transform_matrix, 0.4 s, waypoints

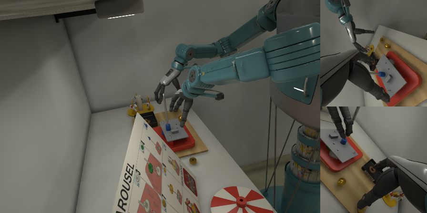R 544 -260 920, 0 0 -100, 96 29 0, 96, tips 15 -12 123, 24 105 125, 6 106 125. L 542 -43 936, 39 -1 -92, -12 99 -6, 96, tips 15 12 123, 24 -105 124, 6 -104 126. Base. Camera 624 678 1338, -3 -90 -44, -99 9 -13
right matrix: -0.290 0.957 0.000 0.544 0.957 0.290 -0.004 -0.260 -0.004 -0.001 -1.000 0.920; gripper: 0.096; thumb: 0.015 -0.012 0.123; index: 0.024 0.105 0.125; middle: 0.006 0.106 0.125
left matrix: -0.913 -0.125 0.387 0.542 -0.138 0.990 -0.005 -0.043 -0.383 -0.058 -0.922 0.936; gripper: 0.096; thumb: 0.015 0.012 0.123; index: 0.024 -0.105 0.124; middle: 0.006 -0.104 0.126
base: 0.000 0.000 0.000

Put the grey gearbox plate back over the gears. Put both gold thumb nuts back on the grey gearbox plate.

right matrix: -0.243 0.970 0.000 0.535 0.970 0.243 -0.004 -0.286 -0.004 -0.001 -1.000 0.901; gripper: 0.077; thumb: 0.015 0.002 0.124; index: 0.024 0.093 0.125; middle: 0.006 0.091 0.125
left matrix: -0.888 -0.302 0.347 0.539 -0.313 0.949 0.025 -0.026 -0.337 -0.087 -0.937 0.926; gripper: 0.072; thumb: 0.015 -0.005 0.124; index: 0.024 -0.089 0.125; middle: 0.006 -0.090 0.125
